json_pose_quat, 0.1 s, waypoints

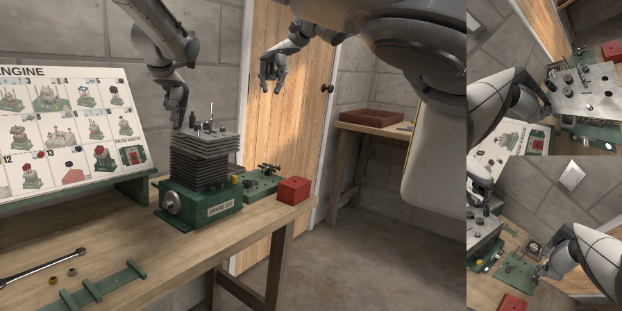R 592 -247 352, 0 0 -100, 100 0 0, 12, tips 15 31 134, 17 70 135, 7 47 80, -11 43 71. L 697 17 256, 0 0 -100, -54 84 0, 2, tips 17 -38 133, 18 -62 135, 7 -49 67, -11 -46 60. Base. Camera 43 512 422, 64 -71 -29, -73 -68 6
{"right": {"position": [0.592, -0.247, 0.352], "rotation": [0.001, 0.708, 0.706, 0.002], "gripper": 0.012, "thumb": [0.015, 0.031, 0.134], "index": [0.017, 0.070, 0.135], "middle": [0.007, 0.047, 0.080], "ring": [-0.011, 0.043, 0.071]}, "left": {"position": [0.697, 0.017, 0.256], "rotation": [0.001, -0.282, 0.959, 0.002], "gripper": 0.002, "thumb": [0.017, -0.038, 0.133], "index": [0.018, -0.062, 0.135], "middle": [0.007, -0.049, 0.067], "ring": [-0.011, -0.046, 0.060]}, "base": [0.000, 0.000, 0.000]}

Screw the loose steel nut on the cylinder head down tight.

{"right": {"position": [0.592, -0.248, 0.352], "rotation": [0.001, 0.710, 0.704, 0.002], "gripper": 0.013, "thumb": [0.015, 0.030, 0.134], "middle": [0.007, 0.047, 0.079]}, "left": {"position": [0.697, 0.017, 0.255], "rotation": [0.000, -0.419, 0.908, 0.002], "gripper": 0.000, "thumb": [0.017, -0.038, 0.132], "index": [0.018, -0.062, 0.134], "middle": [0.007, -0.049, 0.068], "ring": [-0.011, -0.046, 0.061]}, "base": [0.000, -0.001, 0.000]}
